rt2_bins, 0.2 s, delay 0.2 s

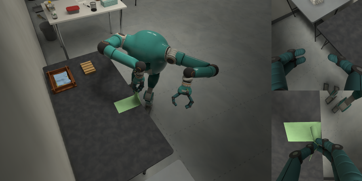R 450 84 138, 5 -2 -100, -77 63 -5, 0, tips 0 -5 146, 12 5 148, -12 5 147. L 498 422 188, 57 12 -82, 20 -98 0, 56, tips 0 37 134, 12 -36 136, -12 -36 136. Base. Camera 1214 343 1136, -59 -21 -78, -38 92 4

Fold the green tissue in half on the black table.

0 128 128 128 128 129 128 255 128 128 128 128 128 128 128 128 128 128 128 128 128 128 128 143 128 128 128 128 128 128 128 128 128 128 128 128
